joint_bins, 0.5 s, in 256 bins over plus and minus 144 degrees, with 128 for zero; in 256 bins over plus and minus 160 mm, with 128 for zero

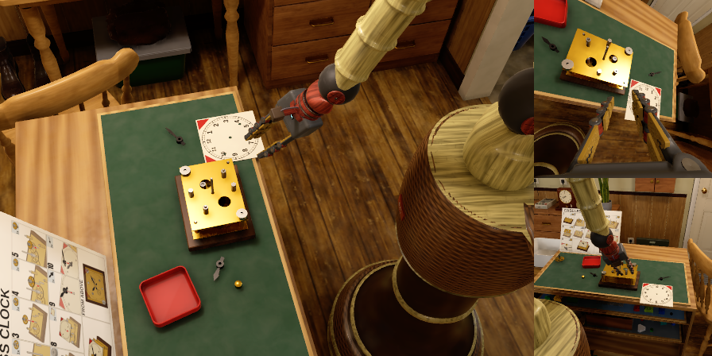R joints 11 -2 49 113 2 -14 135, 538 -101 175, 54 -11 -83, 42 -83 38, 37. Torso joints 385. Base. Camera 556 718 1220, -3 -57 -82, -100 1 3

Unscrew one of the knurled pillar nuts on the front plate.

117 140 117 116 128 162 147 71 128 128 128 128
